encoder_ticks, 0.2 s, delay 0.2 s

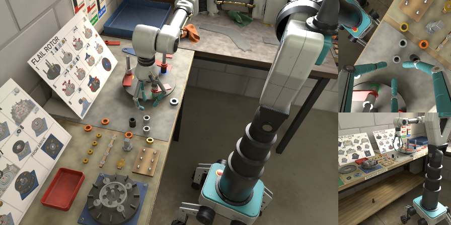R joints 82 14 -92 112 80 -90 81, 452 96 899, 0 -1 -100, 95 30 -1, 43, tips 0 -28 199, 24 15 200, -24 14 199. Torso joints 372. Base. Camera 112 736 1624, 24 -64 -73, -91 -41 5
2983,2210,1006,3327,2961,1019,2970,43,0,-28,199,24,15,200,-24,14,199,372,0,0,2048

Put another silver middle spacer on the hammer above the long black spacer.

2949,2197,975,3307,2913,1048,2939,43,0,-27,199,24,15,200,-24,14,199,372,0,0,2048
